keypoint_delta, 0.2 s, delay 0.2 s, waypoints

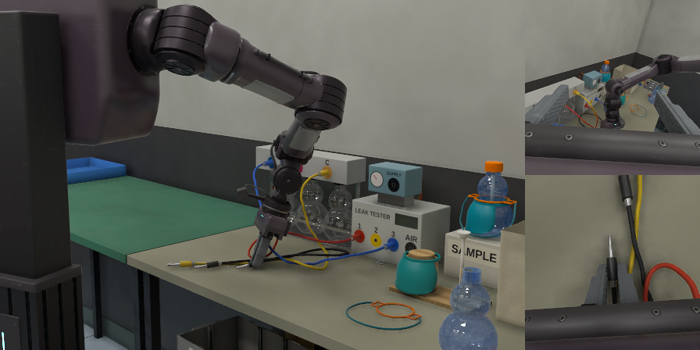R -14 503 1591, -33 94 -8, -22 0 98, 12. L -281 44 1778, 95 7 -32, -31 -13 -94, 110. Base. Camera 522, 0 18 98, 100 0 0

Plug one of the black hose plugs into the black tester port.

R500481499497500513503500489 L500500500501500500501500500
